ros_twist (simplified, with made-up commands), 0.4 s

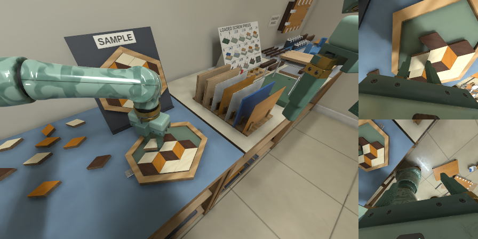R 379 -257 280, 0 0 -100, 0 -100 0, 110. L 516 60 52, 0 1 -100, -46 -89 -1, 37. Base. Camera 222 -6 420, 73 -5 -68, -7 -100 0

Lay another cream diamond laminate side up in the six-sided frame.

right_twist: {linear: {x: 0.000, y: 0.000, z: 0.000}, angular: {x: 0.00, y: 0.00, z: 0.00}}
right_gripper: {position: 0.110}
left_twist: {linear: {x: -0.004, y: -0.004, z: -0.031}, angular: {x: 0.00, y: 0.00, z: 0.00}}
left_gripper: {position: 0.027}
cmd_vel: {linear: {x: 0.000, y: 0.000}, angular: {z: 0.000}}
